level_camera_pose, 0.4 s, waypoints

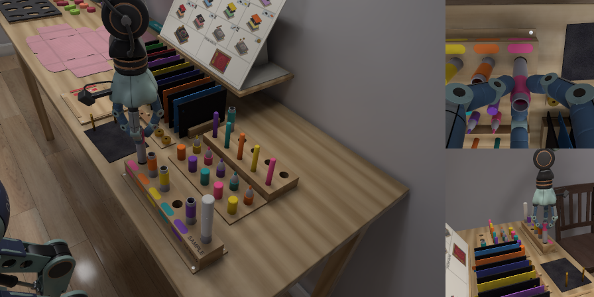R -149 444 562, -1 100 0, -11 0 99, 15, tips 0 -14 146, 13 8 146, -14 8 146. Base. Camera 559, 4 64 76, 100 -6 0
R463611390499600500489500599015t500500500i500500500m500500500 B500500500

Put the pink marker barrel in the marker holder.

R463617390499600500489500599001t500508496i490494495m509495495
